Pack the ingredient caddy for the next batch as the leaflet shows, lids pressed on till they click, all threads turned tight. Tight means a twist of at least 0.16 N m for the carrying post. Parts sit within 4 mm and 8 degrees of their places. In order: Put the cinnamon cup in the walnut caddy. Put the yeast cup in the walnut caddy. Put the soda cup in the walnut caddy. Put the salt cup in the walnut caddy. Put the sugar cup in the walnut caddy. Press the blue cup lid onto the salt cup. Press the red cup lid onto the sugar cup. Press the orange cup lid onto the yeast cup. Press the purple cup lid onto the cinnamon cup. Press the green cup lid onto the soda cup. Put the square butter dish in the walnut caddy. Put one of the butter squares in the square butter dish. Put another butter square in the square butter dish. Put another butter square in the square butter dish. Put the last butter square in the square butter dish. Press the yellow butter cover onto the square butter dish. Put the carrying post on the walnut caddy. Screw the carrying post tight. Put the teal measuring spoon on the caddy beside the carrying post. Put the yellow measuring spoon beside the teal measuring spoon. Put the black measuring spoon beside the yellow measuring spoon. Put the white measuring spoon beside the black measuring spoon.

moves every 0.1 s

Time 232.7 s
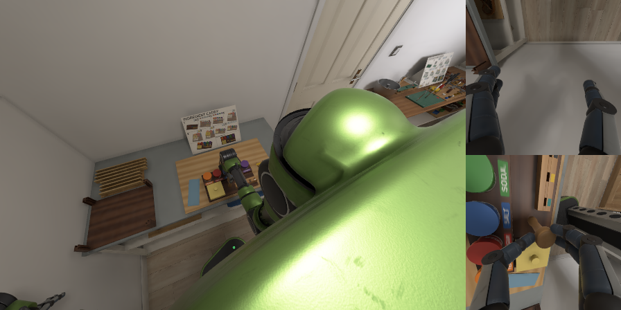C555 R499724362519594472552466421027t500478644i512520647m488525647e533657284 L344697206486599502525505403126t500575645i512426647m488426647e431654207 E455555

R498499497499488500500t500496500i500503500m500504500
R498499497499475500500m500503500
R499500497500464500500i500502499
R499500498500456500500t500501500i500501499
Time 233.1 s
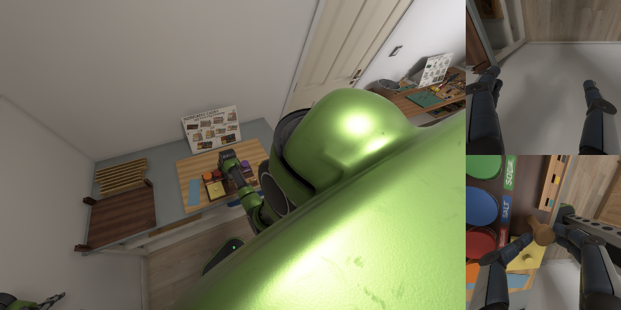C555 R499724361525594476568465435034t500475644i512523646m488528647e533657285 L344697206486599502525505403126t500575645i512426647m488426647e431654207 E455555

R499500498500454500500
R499499498500461500500t500500501i500503500
R500500498500472501500
R501500498500484501500
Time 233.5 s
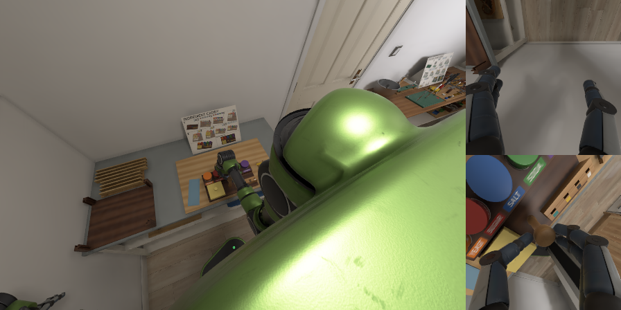C555 R498724361533594490589465471035t500475645i512525646m488528647e533657284 L344697206486599502525505403126t500575645i512426647m488426647e431654207 E455555

R501500499t500498500m500499499
Rt500498500i500501500
Rt500498501i500501501
Rt500498501
hold
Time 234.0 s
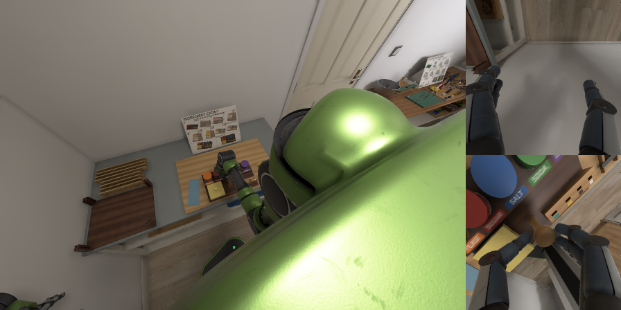C555 R498724361533594492591466477039t500472646i512527647m488527646e533657284 L344697206486599502525505403126t500575645i512426647m488426647e431654207 E455555

Rt500505500i500495500m500495500
R501500499
Rt500505500i500494500m500495500
Rt500505500i500495500m500495500
Rt500500499i500498500m500499500
